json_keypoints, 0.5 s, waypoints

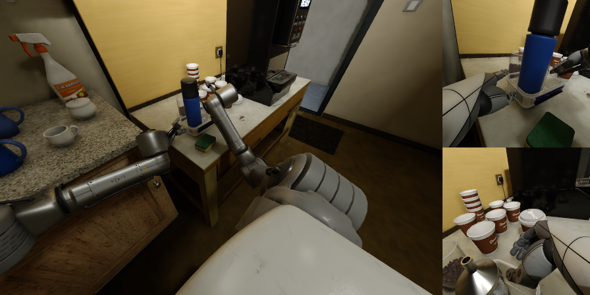R 639 -591 89, 66 13 -74, 20 -98 1, 25, tips 15 30 134, 25 71 135, 6 71 136, -11 72 131. L 568 -362 52, -16 -68 -72, -95 30 -7, 59, tips 26 -88 116, 37 -158 100, 6 -170 105, -25 -160 101. Camera 109 -65 494, 47 -54 -69, -75 -66 0
{"right": {"points": [559.8, -606.4, 178.0, 634.0, -568.8, 88.8, 643.1, -612.6, 89.1], "thumb": [15.2, 30.2, 134.1], "index": [25.0, 71.2, 135.2], "middle": [6.4, 71.2, 135.6], "ring": [-11.2, 71.8, 131.3]}, "left": {"points": [587.2, -280.6, 138.3, 530.3, -349.9, 49.2, 605.9, -373.5, 54.6], "thumb": [26.3, -88.3, 116.3], "index": [37.1, -158.1, 100.2], "middle": [5.8, -169.7, 105.5], "ring": [-25.0, -159.6, 100.9]}}

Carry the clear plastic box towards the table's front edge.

{"right": {"points": [560.2, -606.8, 176.5, 634.4, -569.1, 87.2, 643.5, -613.1, 87.5], "thumb": [15.0, 29.7, 134.2], "index": [25.0, 70.6, 135.7], "middle": [6.5, 71.5, 135.6], "ring": [-11.3, 71.2, 131.3]}, "left": {"points": [587.4, -281.4, 118.9, 530.4, -350.7, 29.8, 606.3, -374.3, 35.2], "thumb": [26.4, -87.6, 115.9], "index": [37.0, -158.1, 100.3], "middle": [5.6, -169.4, 105.3], "ring": [-24.3, -158.9, 101.6]}}
